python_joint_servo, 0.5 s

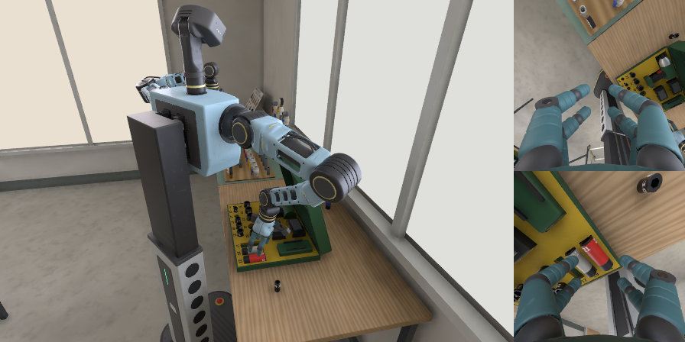R joints -1 84 -76 141 25 -48 -127, 109 -221 108, -9 20 -98, -93 -37 1, 55, tips 19 -36 131, 19 35 131, -19 35 131, -19 -35 131. L joints 84 85 -64 133 104 -105 160, 331 300 437, 0 0 -100, 34 -94 0, 24, tips 19 20 131, 19 -20 131, -19 -20 131, -19 20 131. Torso joints 855. Base. Camera -451 -784 812, 63 64 -45, 71 -70 -1
right.servo_j([-0.011, 1.459, -1.321, 2.460, 0.444, -0.842, -2.219])
right.gripper.move(0.055)
right.move_thumb(0.019, -0.036, 0.131)
right.move_index(0.019, 0.035, 0.131)
right.move_middle(-0.019, 0.035, 0.131)
right.move_ring(-0.019, -0.035, 0.131)
left.servo_j([1.474, 1.478, -1.114, 2.323, 1.817, -1.837, 2.795])
left.gripper.move(0.024)
left.move_thumb(0.019, 0.020, 0.131)
left.move_index(0.019, -0.020, 0.131)
left.move_middle(-0.019, -0.020, 0.131)
left.move_ring(-0.019, 0.020, 0.131)
torso.move(0.855)
base.move(0.000, 0.000, 0.000)

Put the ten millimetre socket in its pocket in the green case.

right.servo_j([-0.181, 1.754, -1.323, 2.249, 0.710, -0.275, -2.624])
right.move_thumb(0.019, -0.036, 0.132)
left.servo_j([1.474, 1.477, -1.113, 2.323, 1.817, -1.838, 2.795])
left.move_index(0.019, -0.021, 0.131)
left.move_middle(-0.019, -0.021, 0.131)
left.move_ring(-0.019, 0.021, 0.130)
